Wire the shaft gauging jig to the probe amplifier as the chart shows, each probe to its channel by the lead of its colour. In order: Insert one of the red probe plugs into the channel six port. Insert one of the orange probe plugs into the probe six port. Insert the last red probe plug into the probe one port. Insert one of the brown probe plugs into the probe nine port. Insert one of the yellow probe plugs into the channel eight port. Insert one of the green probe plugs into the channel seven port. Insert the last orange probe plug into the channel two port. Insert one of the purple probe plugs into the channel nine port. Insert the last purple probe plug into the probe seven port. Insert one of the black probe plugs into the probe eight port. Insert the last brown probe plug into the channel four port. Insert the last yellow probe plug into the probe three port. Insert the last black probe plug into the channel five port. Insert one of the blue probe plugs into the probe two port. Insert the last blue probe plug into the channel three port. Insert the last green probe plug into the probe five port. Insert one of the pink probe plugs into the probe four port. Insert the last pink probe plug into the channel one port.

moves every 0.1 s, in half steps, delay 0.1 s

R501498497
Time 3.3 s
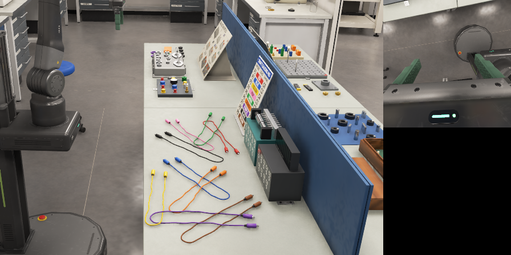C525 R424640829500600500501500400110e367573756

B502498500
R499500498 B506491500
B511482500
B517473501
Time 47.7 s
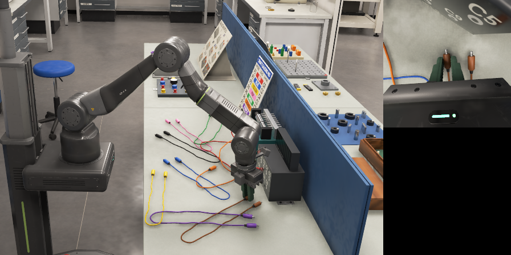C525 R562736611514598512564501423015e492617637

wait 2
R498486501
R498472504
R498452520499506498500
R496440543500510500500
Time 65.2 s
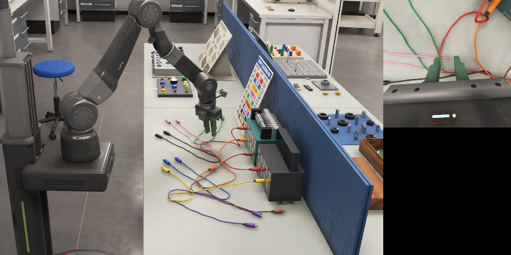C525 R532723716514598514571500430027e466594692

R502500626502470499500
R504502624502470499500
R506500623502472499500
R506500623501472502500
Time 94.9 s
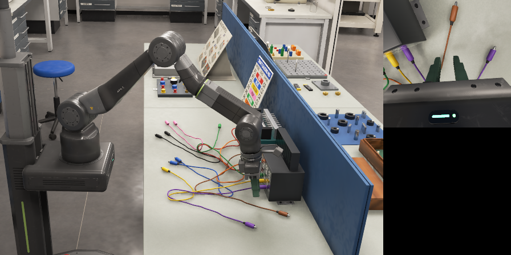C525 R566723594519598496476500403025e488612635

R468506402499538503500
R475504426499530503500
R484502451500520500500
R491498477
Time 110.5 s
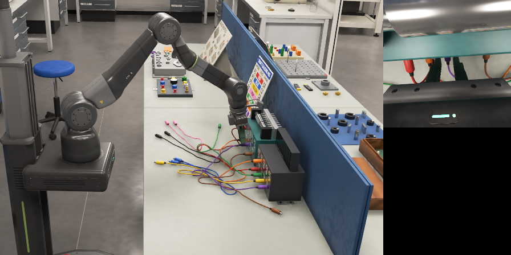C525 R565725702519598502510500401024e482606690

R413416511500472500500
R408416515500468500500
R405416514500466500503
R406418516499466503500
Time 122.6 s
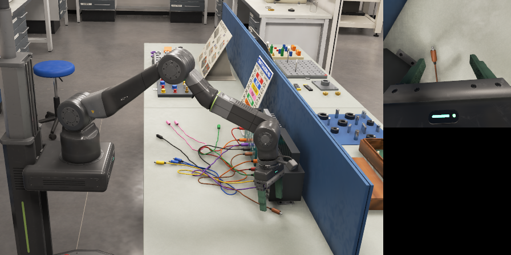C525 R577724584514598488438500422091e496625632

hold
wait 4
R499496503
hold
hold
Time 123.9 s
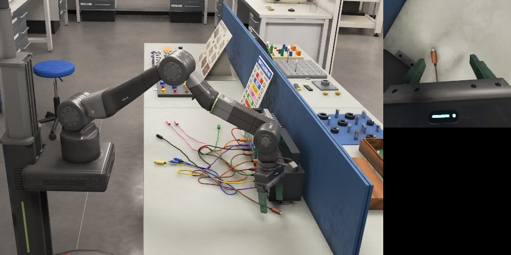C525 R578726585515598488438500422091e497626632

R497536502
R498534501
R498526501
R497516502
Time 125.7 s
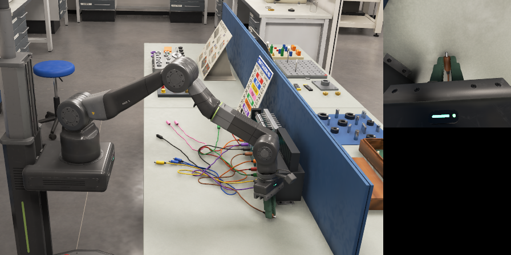C525 R578736585514598489438500422013e500631631

hold
hold
hold
R499486503
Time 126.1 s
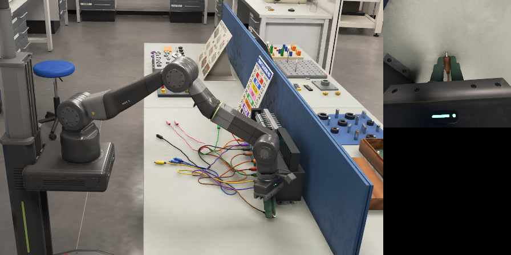C525 R578736585514598489438500422013e500631631

R496472505
R484446512500496500500
R468430524500486500500
R449430550500470500500
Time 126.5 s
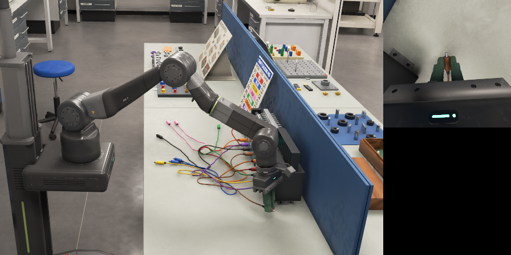C525 R577730586514598489439500421013e497627632

R435448578501456502500
R452454600501444502500
R476454614499438503500
R497460621500436504500
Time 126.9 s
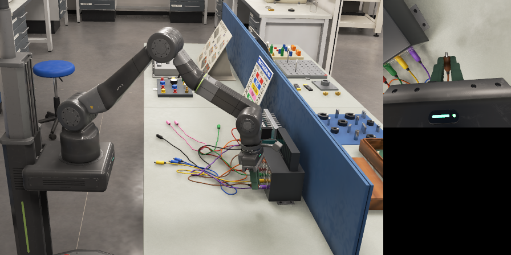C525 R565717603518598495470500405013e487609640

R506470616502438503500
R517498581501456502500
R525524541500480500500
R523532514500494500500
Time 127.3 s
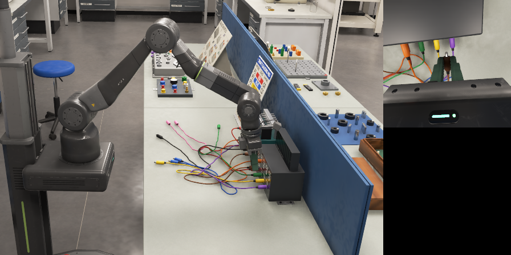C525 R567712622517599500506500400013e484604650

R512522504
R503508501
R500500500
hold
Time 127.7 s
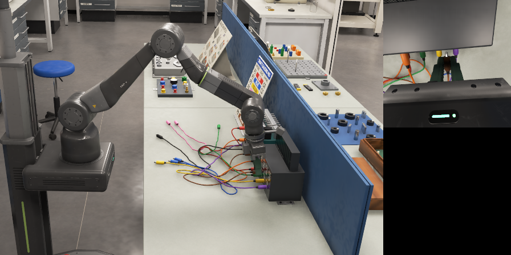C525 R571718624516599501508500400013e488608650

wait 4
R497498499
hold
hold
hold
R501498502501500502500
R506498501
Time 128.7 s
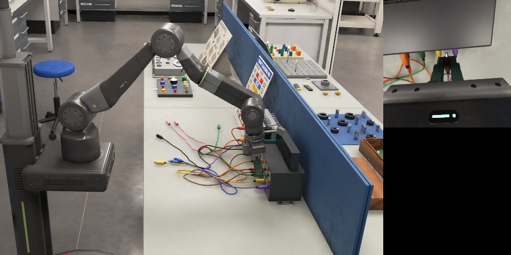C525 R571718624516599501508500400013e488608650

R507500500
R508498502
R511498503
R511498503
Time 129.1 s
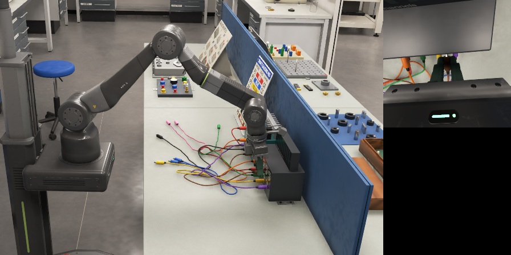C525 R572718624516599502508500400013e489610650

R510500501
R513496502500500500500
R514496501
R515496502
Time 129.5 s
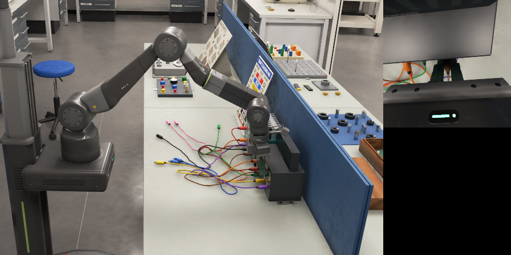C525 R574718624514599502508501400013e491612650

hold
hold
R500496500
R497496499
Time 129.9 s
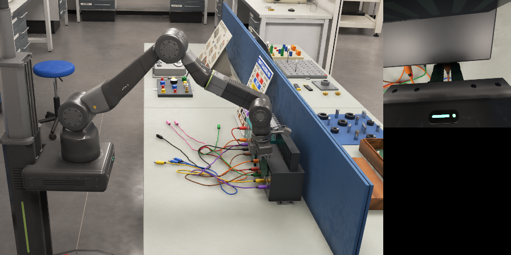C525 R575718624514599502508500400013e492613650

R494496499
R493496500
hold
hold
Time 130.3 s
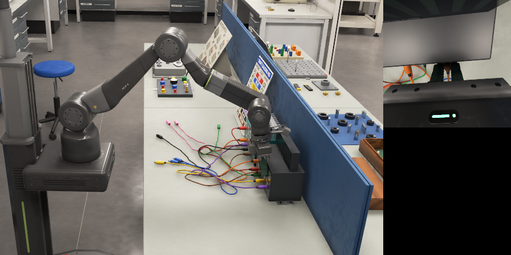C525 R575718624515599502508500400013e491612650

R497498502500500500500
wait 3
R498498501500500500500
hold
hold
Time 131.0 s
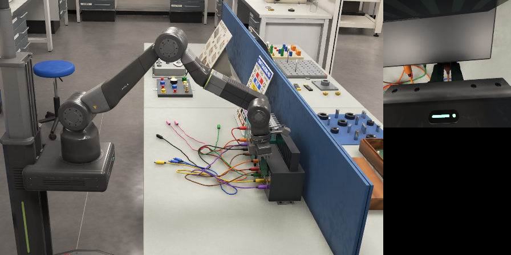C525 R575718624516599502508500400013e491612650

hold
R498498501500500500511
hold
hold
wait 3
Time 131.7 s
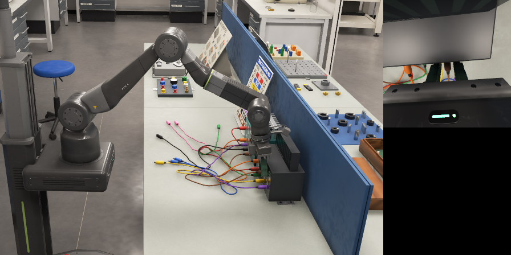C525 R575718624516599502508500400024e491612650

hold
R494488501
R488476500500498500500
R469464510500480500500
R444462523500458500500
R424474537500434500500
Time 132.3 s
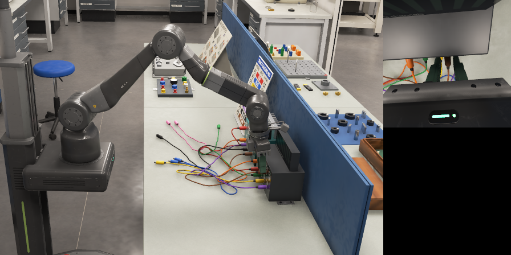C525 R574715624516599502510500401024e488608650

R412496547500418500500
R407512551500412500500
R405514552502410499500
R402514551502410499500
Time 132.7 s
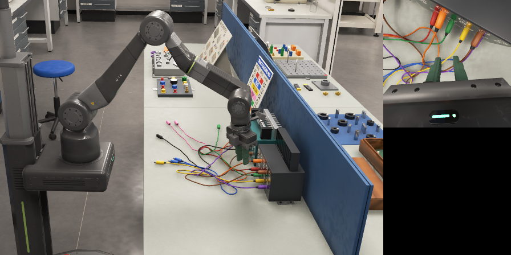C525 R555712634512599510564500423024e478598653

R404514550502410499500
R404514550500410500500
R403514548501410502500
R403514548501410502500
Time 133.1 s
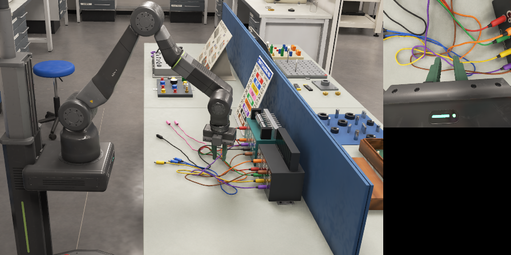C525 R537715643505598516596500471024e470592656

R403516548503410501500
R402516547503410501500
R404514545501410502500
R404514545501410502500
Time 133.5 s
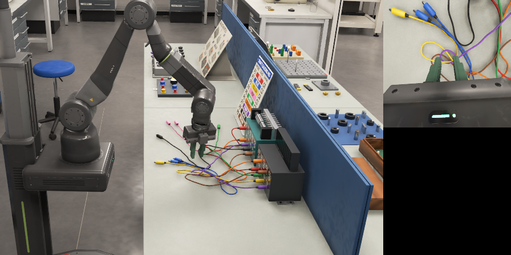C525 R514719654492598517590500543024e464588661

R405514544501410502500
R406514542501412502500
R412512540501416502503
R427510534501432502500
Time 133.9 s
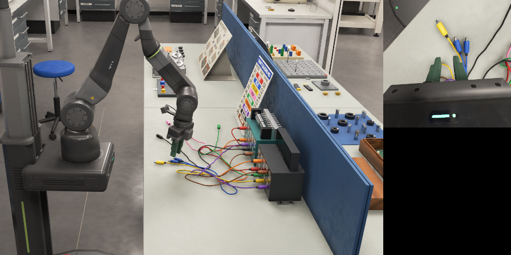C525 R494722664483598508544500590024e458584669

R445508525501450502500
R468504513500470500500
hold
hold
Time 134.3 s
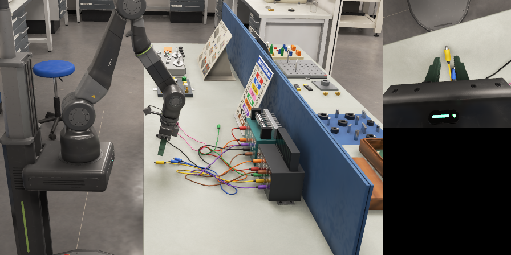C525 R482724669480598501506500600027e454583674

hold
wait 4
R499500498
hold
hold
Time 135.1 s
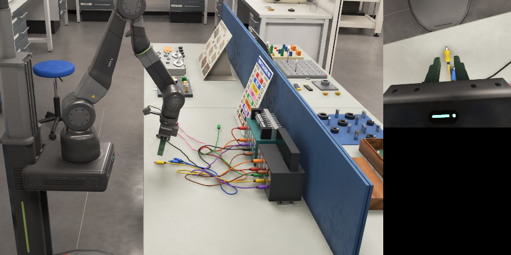C525 R482724669480598501506500600027e454583674

R500500500
hold
hold
R497504499
R497512499
